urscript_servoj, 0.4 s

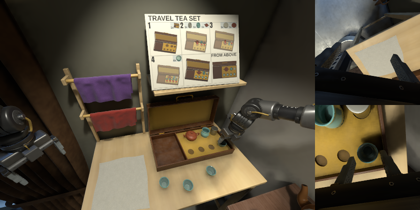R joints 94 70 -116 95 -59 -5 116, 483 -537 82, 17 0 -99, -2 -100 0, 55. L joints 127 44 -126 123 -69 17 -147, 448 317 262, 0 0 -100, 75 -66 0, 110. Torso joints 788. Base. Head -14 35. Camera 136 -22 681, 79 -20 -58, -25 -97 0
servoj([1.6469, 1.2170, -2.0278, 1.6577, -1.0267, -0.0787, 2.0206]) # right
rq_move(128) # right
servoj([2.2225, 0.7607, -2.2029, 2.1420, -1.1991, 0.3020, -2.5719]) # left
rq_move(0) # left
set_torso([0.788])
set_base([0.000, 0.000, 0.0000])
set_head([-0.2491, 0.6186])

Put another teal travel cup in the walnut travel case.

servoj([1.6518, 1.2475, -2.0109, 1.8262, -1.0599, -0.1471, 2.0823]) # right
rq_move(102) # right
